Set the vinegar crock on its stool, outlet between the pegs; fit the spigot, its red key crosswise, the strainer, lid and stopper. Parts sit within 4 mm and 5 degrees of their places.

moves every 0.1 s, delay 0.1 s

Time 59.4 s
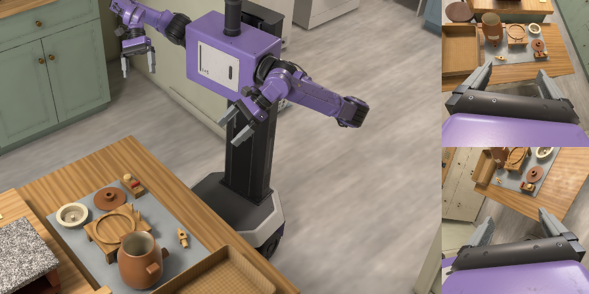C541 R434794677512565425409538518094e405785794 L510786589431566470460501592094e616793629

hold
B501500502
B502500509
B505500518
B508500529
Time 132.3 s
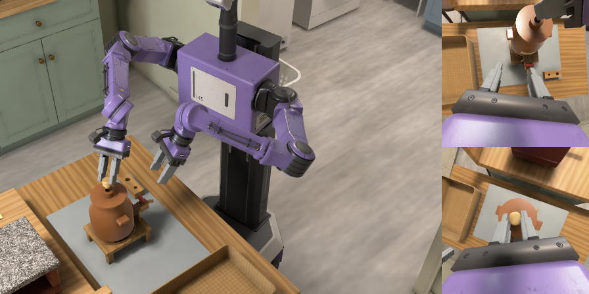C541 R422800550483586453406500535025e425755660 L459800556453586479459500591053e561787564

R500508500
R499508501
R500508501
R500508501
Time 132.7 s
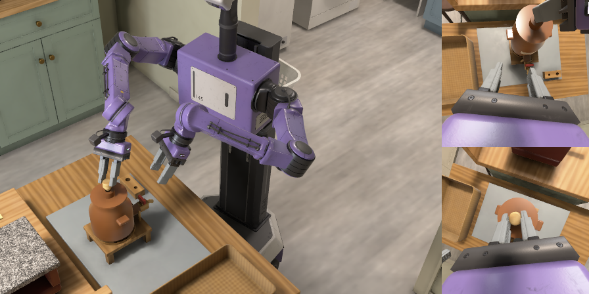C541 R422803550483586453406500535025e424755660 L459800556453586479459500591053e561787564

R500508500
R500508500
R500509500501500500500
R500510500
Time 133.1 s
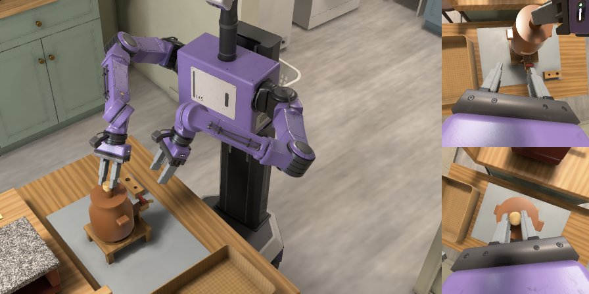C541 R422805550483586452406500535025e423756660 L459799556453586479459500591053e561787564

R500511500
R500511500
hold
hold
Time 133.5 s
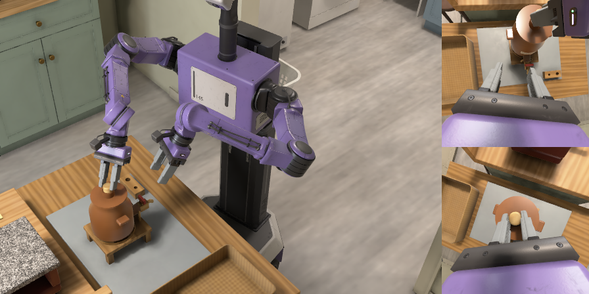C541 R422807550482586453406500535025e423757659 L459799556453586479459500591053e561787564

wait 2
R500505501
R500503501500500500500
hold
R500503501500500500517
R500502501
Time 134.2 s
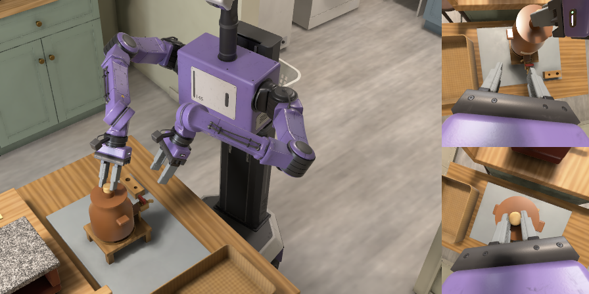C541 R422807550482586452406500535025e423756660 L459800556453586479459500591053e561787565

hold
hold
hold
hold
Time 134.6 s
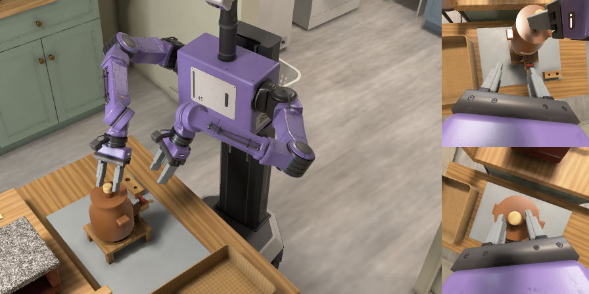C541 R422807550482586452406500535042e423756660 L459800556453586479459500591053e561787564

hold
R501496502e503495501
R502492504
R504484510
R506476517500500500508
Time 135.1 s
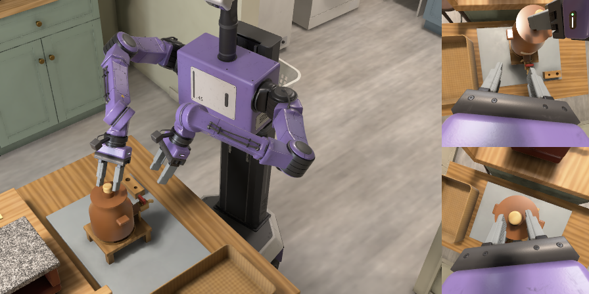C541 R423807551482586452406500535042e423756660 L459800556453586479459500591053e561787564

R509471530
R512469542
R514472553
R514475558
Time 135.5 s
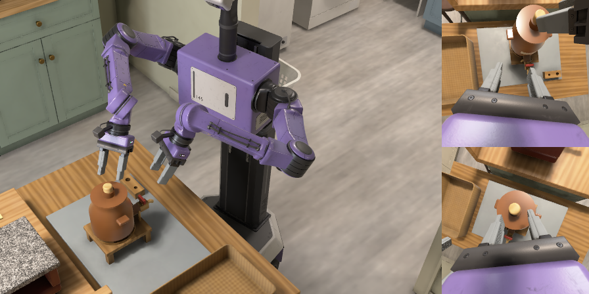C541 R425799557482586452406500535050e422749667 L459800556453586479459500591053e561787564

R514480556
R512485548
R509490536
R506493525 L500500500
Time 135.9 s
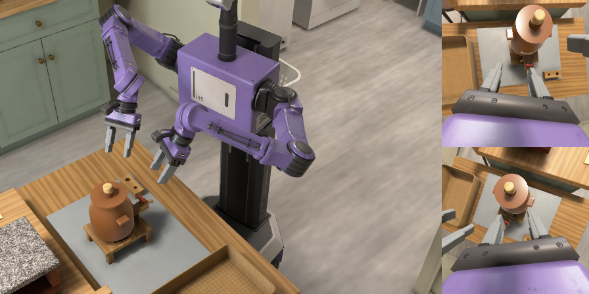C541 R429792574482586452406500535050e417741681 L459799556453586479459500591053e561787564

hold
R502498507
hold
hold
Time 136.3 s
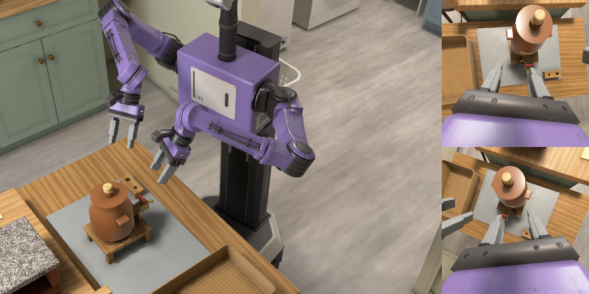C541 R430791580482586452406500535050e416740686 L459799556453586479459500591053e561787564

hold
hold
hold
hold
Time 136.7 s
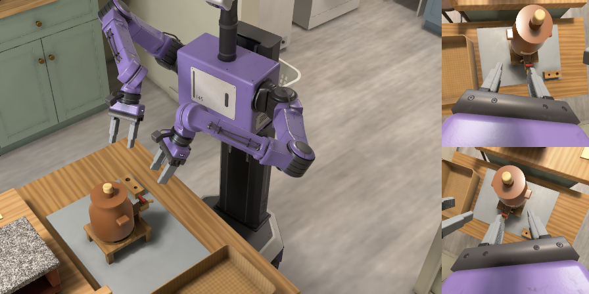C541 R430791580482586452406500535050e416739687 L459799556453586479459500591053e561787565

hold
hold
hold
hold
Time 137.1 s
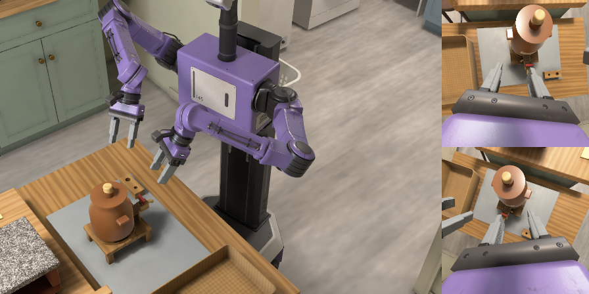C541 R430791580482586452406500535050e416739687 L459799556453586479459500591053e561787565

done
